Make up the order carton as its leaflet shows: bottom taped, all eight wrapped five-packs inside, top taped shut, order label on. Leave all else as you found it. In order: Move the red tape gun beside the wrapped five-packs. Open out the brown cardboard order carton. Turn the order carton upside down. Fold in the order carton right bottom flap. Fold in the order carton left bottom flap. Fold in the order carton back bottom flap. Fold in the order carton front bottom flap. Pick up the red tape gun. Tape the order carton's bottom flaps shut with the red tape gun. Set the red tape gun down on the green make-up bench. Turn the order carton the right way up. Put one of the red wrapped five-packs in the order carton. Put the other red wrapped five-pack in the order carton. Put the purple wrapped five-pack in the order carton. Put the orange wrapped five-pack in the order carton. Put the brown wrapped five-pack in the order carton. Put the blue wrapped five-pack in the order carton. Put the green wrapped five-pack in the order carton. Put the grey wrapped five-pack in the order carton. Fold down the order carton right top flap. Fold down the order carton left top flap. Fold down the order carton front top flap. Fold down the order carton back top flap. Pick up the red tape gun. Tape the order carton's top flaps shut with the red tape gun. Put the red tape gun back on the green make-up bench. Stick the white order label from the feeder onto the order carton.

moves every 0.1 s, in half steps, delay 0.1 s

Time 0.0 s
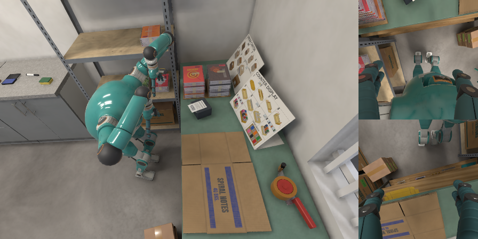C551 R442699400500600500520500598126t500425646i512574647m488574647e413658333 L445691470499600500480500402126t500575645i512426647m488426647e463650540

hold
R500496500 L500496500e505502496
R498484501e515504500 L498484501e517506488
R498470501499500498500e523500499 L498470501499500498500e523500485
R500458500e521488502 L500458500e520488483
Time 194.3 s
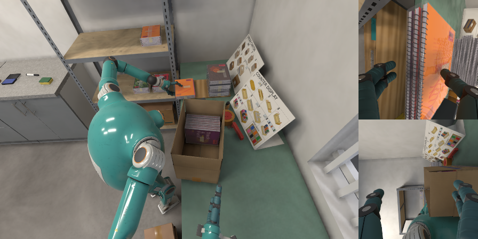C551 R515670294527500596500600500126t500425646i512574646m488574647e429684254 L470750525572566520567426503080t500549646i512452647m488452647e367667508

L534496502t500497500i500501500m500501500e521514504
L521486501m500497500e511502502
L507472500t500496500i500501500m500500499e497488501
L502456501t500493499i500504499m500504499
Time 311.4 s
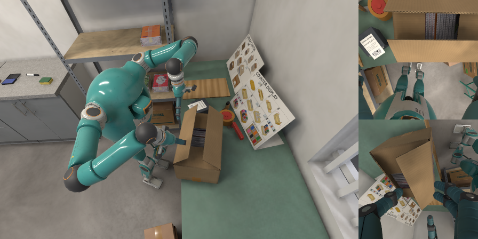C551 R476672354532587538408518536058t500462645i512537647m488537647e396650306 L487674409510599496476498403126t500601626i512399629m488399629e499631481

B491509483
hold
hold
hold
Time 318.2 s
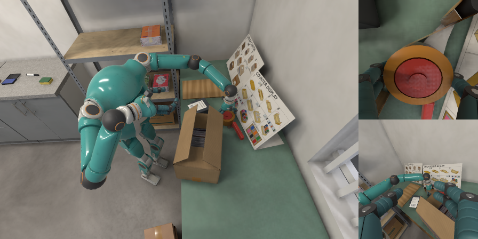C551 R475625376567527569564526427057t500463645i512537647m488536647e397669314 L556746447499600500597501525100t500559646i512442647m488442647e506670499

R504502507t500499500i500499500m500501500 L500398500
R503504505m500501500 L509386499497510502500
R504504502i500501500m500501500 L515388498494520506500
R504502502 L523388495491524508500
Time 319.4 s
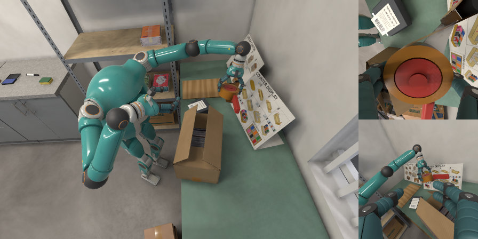C551 R477625379567527569564526428055t500464645i512535647m488535647e399669315 L551682445477594474597519484100t500559646i512442647m488442647e505645500

R501502502 L413430507465514524500
R501502502 L414430506465514524500
R502502503 L413432507465516524500e486504561
R502500503 L413432507465516524500
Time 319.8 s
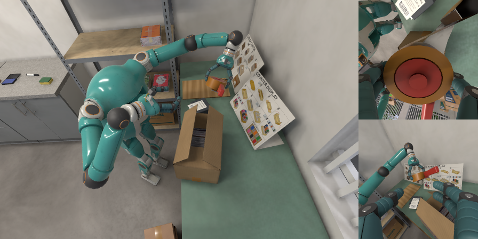C551 R478626379567527569564526428055t500464645i512535647m488535647e399669315 L532667445459579455590528467100t500559646i512442647m488443647e503646516

R502500503 L414432506464516525500
R501500502 L413434500464516525500
R504502502 L414442490462516526500
R509504506 L422462461463512528500
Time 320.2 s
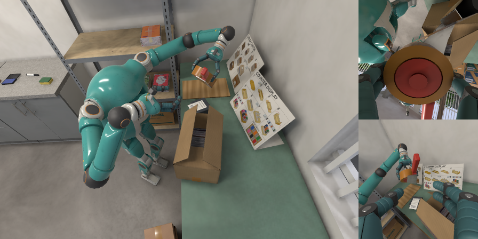C551 R478626380567527569564526428055t500464645i512535647m488535647e400669315 L513652446441557443580531448100t500559646i512443647m488443647e500648527

R513506513 L433486433464508529500
R516506514 L447508410466506528500
R515506517 L460522400467502527500
R515506517 L466530396471500525500
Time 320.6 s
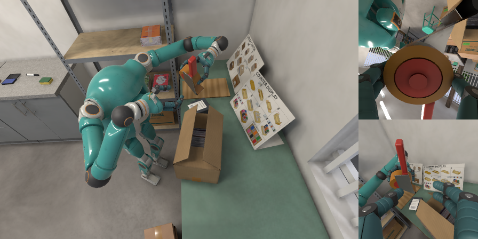C551 R481627382567527569564526428055t500464645i512535647m488535647e402669316 L498647433428528436570529435100t500559646i512443647m488443647e501657527

R514506515 L468528402471500522500e516564443
R511504510 L474522424478500518500
R506502506 L483514449487500513500
L491508475
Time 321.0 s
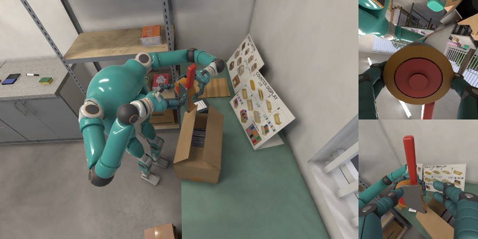C551 R484628385567527569564526427055t500464645i512535647m488535647e405669317 L492652413425504434565526428100t500559646i512443647m488443647e504670516

R499500503
hold
hold
R506502506t500504500i500496500m500496500
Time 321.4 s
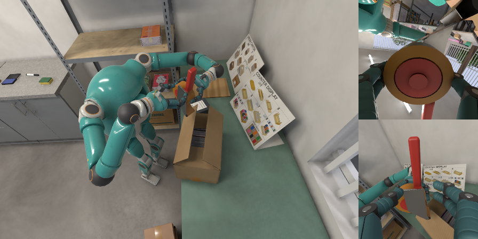C551 R484628386567527569564526427055t500464645i512535647m488535647e405669317 L491653410425500434564526428100t500559646i512443647m488443647e504672513

R514504515t500505500i500495500m500495500
R525504525501500497500i500495500m500495500
R533504531502500496500t500505500i500495500m500495500
R536506536502500496500t500505500i500495500m500495500
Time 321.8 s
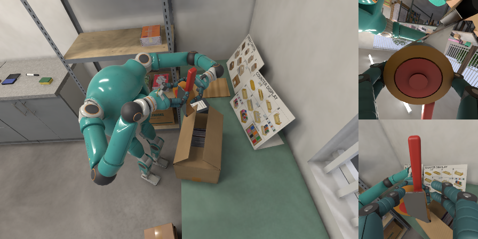C551 R487628389568526569564526428047t500467645i512531647m488532647e408669318 L491653410425500434564526428100t500559646i512443647m488443647e504672513

R534506536t500501500i500499500m500499500
R526504526501502497500t500507499i500494499m500494499
R518504517t500502500i500498500m500498500 L497498499
R507502507t500508498i500494499m500494499
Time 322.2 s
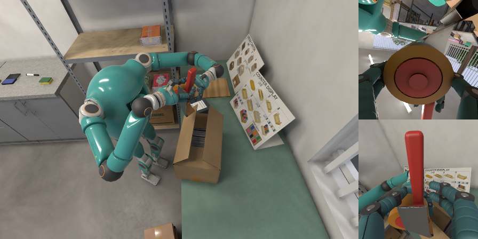C551 R494630396568524569564525428040t500471645i512528647m488528646e414669322 L491653410425500434564526428100t500559646i512443647m488443647e504672513

Rt500499500i500500501m500500501
Ri500501500m500501500
Rt500497501
Rm500501500
hold
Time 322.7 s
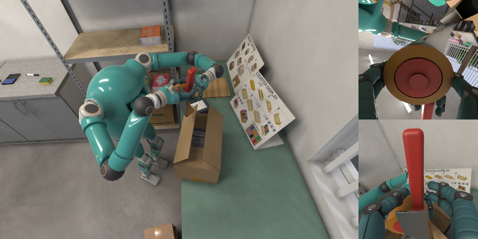C551 R495630397569524569564525427036t500473645i512526646m488526646e415669322 L490653409425500434564526428100t500559646i512443647m488443647e504672513

hold
R498498501
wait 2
R500500500
hold
Rt500504500i500496500m500495500
hold
Rt500504500i500496500m500495500
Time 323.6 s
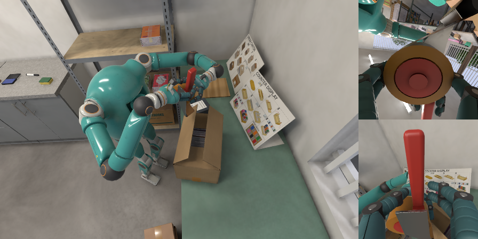C551 R495630397569524569564525427033t500475645i512525646m488524647e415669322 L490653409425500434564526428100t500559646i512443647m488443647e504672513

Rt500504500i500496500m500495500
Rt500504500i500496500m500495500
Rt500504500i500496500m500495500
Rt500504500i500496500m500495500
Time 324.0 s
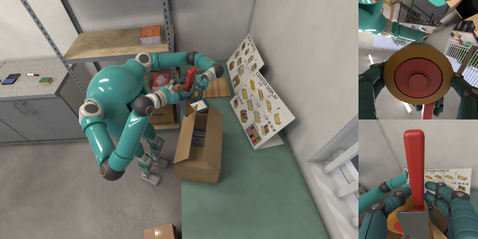C551 R495630397569524569564525427023t500480645i512520646m488519647e415669322 L490653409425500434564526428100t500559646i512443647m488443647e504672513

Rt500499500i500496500m500495500
Rt500499500i500496500m500500499
Ri500495500
Rt500502500i500500499m500498500
Rt500511496i500493497m500490497
Rt500521491i500486494m500483494
Rt500526487i500480492m500479491
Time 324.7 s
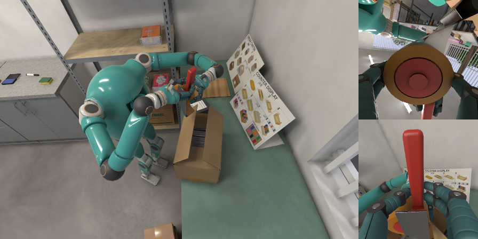C551 R495630397569524569564525427018t500481645i512516646m488516646e415669322 L490653409425500434564526428100t500559646i512443647m488443647e504672513

Ri500481492
Rt500524488
hold
L500498500498500501500
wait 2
L502500503t500486501i500513501m500513501
L506500506t500499500i500500501m500500501
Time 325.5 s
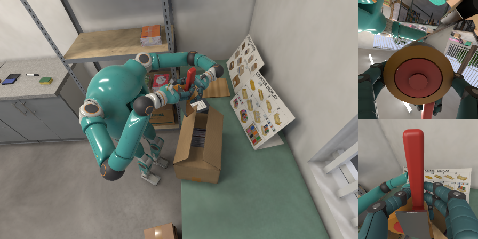C551 R495630397569524569564525427016t500482644i512515646m488515646e415669322 L490653409425500433564526428100t500559646i512443647m488443647e504673513

L510500508t500501500i500498500m500498500
L516500514t500502500i500497500m500497500
L540500534t500503500i500497500m500497500
R500498496 L561500554502500499500t500507500i500493500m500493500
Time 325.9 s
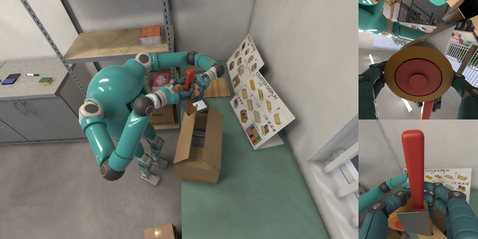C551 R495630397569524569564525427016t500482644i512515646m488515646e415669322 L492653411425500434564526428104t500562645i512440647m488440647e504673514

R499496479504502502500 L564504557504498495500t500515500i500487500m500487500
R497496457509506504500t500524489i500482493m500478491 L553508547509494492500t500511500m500490500
R495496423516512507500 L534510528515488486500m500493500
R491496395521516511500 L515508509520484483500i500498500
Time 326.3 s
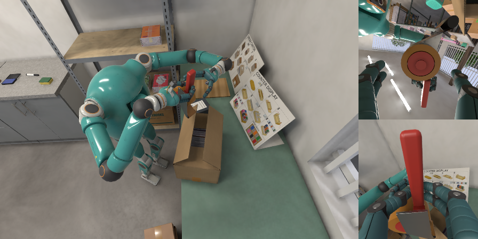C551 R495630393570523568562528427016t500482644i512515646m488515646e413670321 L505654423427504432566526430126t500575646i512428647m488428647e503670519

R491496383522518512500 L504508502523482481500m500499500
R492496385521518511500 L503512501524482478500
R493496387521518511500 L504514502524482478500
R495498385522518512500 L506512501522482479500
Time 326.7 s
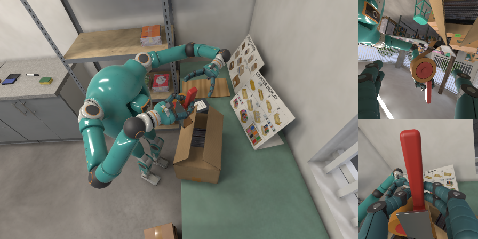C551 R494629368577519562550543425016t500482644i512515646m488516647e401673316 L508657424438526426578526444126t500575645i512426647m488426647e502662525

R493500387523520511500 L506516501524482478500
R493506387526522512500 L504520500525482480500
R493514387528524515500 L506526501526480477500
R493520389531526516500t500523489m500477489 L506532501527480476500
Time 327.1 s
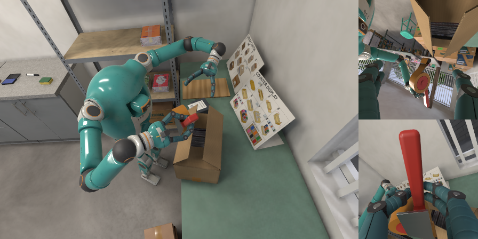C551 R493630343583516553535559427016t500482644i512515646m488516647e392675313 L509661424454548425589522459126t500575645i512426647m488426647e500654529

R494520391531526516500 L506534501527480476500
R495522397530526514500 L506534501526480477500
R496516420523520511500 L504526500520484483500
R496510448516514507500 L503518501514490489500
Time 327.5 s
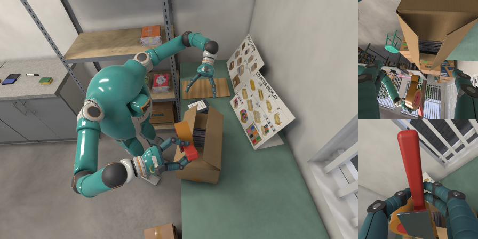C551 R492635319590516540514577438016t500482644i512514646m488516646e385675312 L511669425475568432597512477126t500575645i512426647m488426647e498647531

R499502475 L501510502507494493500
R500500493504502502500
hold
L500498500
